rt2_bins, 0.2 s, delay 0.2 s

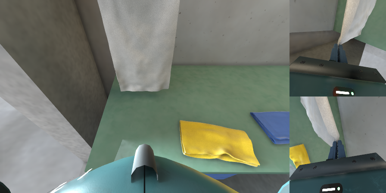R 577 -80 1303, 55 0 -84, 84 -1 55, 4. L 578 140 1297, 55 0 -84, -84 0 -55, 4. Base. Head 0 45. Camera 111 0 1286, 71 0 -71, 0 -100 0

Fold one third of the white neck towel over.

0 128 128 128 128 128 128 255 128 128 128 128 128 128 255 128 128 128 128 128
